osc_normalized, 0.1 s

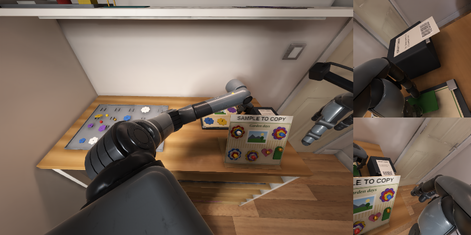R 505 13 300, 0 0 -100, 100 0 0, 96, tips 17 -13 122, 29 106 123, 6 107 125, -18 107 121. L 716 254 44, 0 0 -100, -94 35 0, 4, tips 16 -32 124, 25 -60 125, 6 -45 63, -13 -42 57. Base. Head 54 44. Camera 98 66 535, 42 58 -70, 81 -59 0

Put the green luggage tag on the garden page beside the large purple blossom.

[0.000, 0.000, 0.000, 0.000, 0.000, 0.000, -1.00, 0.000, 0.000, 0.000, 0.000, 0.000, 0.000, 0.000, 0.000, 0.000, 0.000, 0.000, 0.000, 0.002, 0.003, -0.006, 0.000, 0.000, 0.000, 1.00, 0.000, 0.000, 0.000, 0.000, 0.000, 0.000, 0.000, 0.000, 0.000, 0.000, 0.000, 0.000, 0.000, 0.000, 0.000, 0.000, 0.000]
